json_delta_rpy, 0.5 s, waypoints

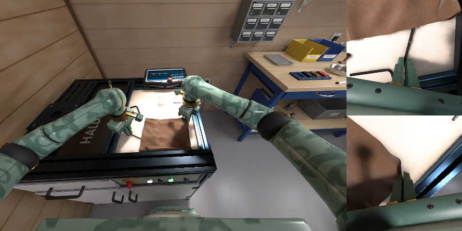R 515 -73 921, 0 0 -100, 80 -60 0, 2. L 444 214 915, 0 0 -100, -91 42 0, 4. Base. Head 0 49. Camera 138 0 1388, 66 0 -75, 0 -100 0

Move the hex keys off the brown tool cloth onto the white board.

{"right": {"grip": 0.04}, "left": {"position": {"x": -3.4, "y": 23.2, "z": 0.5}, "rotation": {"roll": 0.0, "pitch": 0.0, "yaw": -1.1}, "grip": 0.00}, "base": {"forward": 0.2, "left": -0.1, "turn_left": 0.0}, "head": {"pan": 0.1, "tilt": 0.0}}
